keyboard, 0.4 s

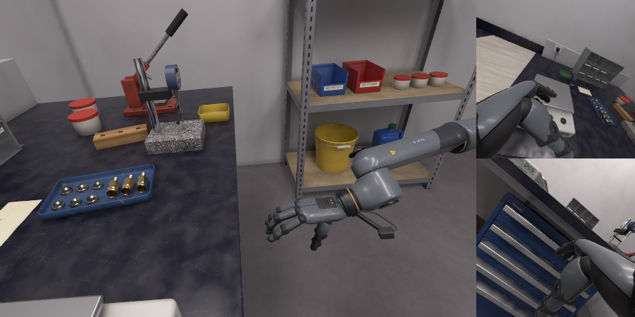R 92 501 405, -49 87 -3, -87 -49 -4, 96, tips 17 -13 122, 29 106 123, 6 108 124, -18 107 121. L -44 141 16, -19 54 82, 94 -14 31, 96, tips 17 13 122, 29 -106 124, 6 -107 125, -18 -107 121. Camera 555, -4 54 84, 100 8 0

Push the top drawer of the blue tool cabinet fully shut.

esc
